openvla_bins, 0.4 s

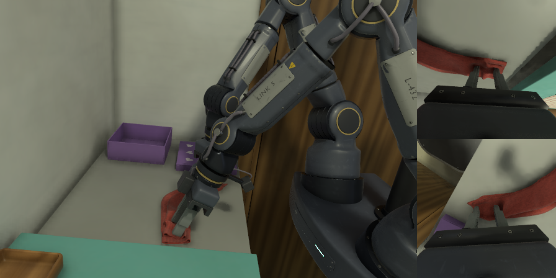R 11 112 880, -9 92 37, -75 18 -64, 33. L -64 179 687, -50 82 27, 13 38 -92, 33. Base. Camera 445, 10 -92 -37

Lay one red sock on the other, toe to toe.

131 114 124 128 128 128 88 130 110 117 128 128 128 85 128 128 128
